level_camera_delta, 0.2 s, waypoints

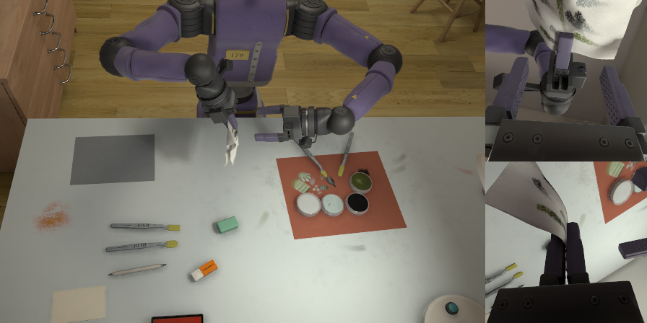R 46 777 618, 42 91 -4, 90 -42 -8, 2. L 114 761 610, -96 27 9, -10 0 -100, 68. Camera 958, 8 83 55, 100 -9 0

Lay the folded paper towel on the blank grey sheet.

R500500500500500500498 L457500504502500516500
